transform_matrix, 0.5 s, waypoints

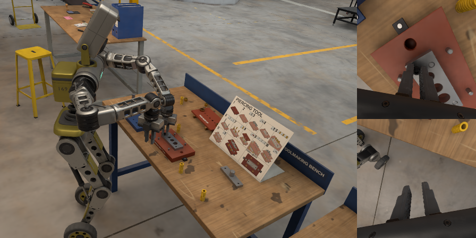R 375 -359 192, 0 0 -100, 87 -50 0, 21. L 471 -95 61, 1 1 -100, 96 -29 1, 12. Base. Camera 322 -1542 1032, 13 85 -51, 99 -9 10
right matrix: 0.499 0.866 -0.001 0.375 0.866 -0.499 -0.002 -0.359 -0.003 0.000 -1.000 0.192; gripper: 0.021
left matrix: 0.294 0.956 0.009 0.471 0.956 -0.294 0.010 -0.095 0.012 0.006 -1.000 0.061; gripper: 0.012
base: 0.000 0.000 0.000

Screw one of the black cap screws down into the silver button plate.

right matrix: 0.499 0.866 -0.001 0.375 0.866 -0.499 -0.003 -0.359 -0.003 0.000 -1.000 0.192
left matrix: 0.666 0.746 0.019 0.472 0.746 -0.666 0.006 -0.094 0.017 0.010 -1.000 0.062; gripper: 0.000
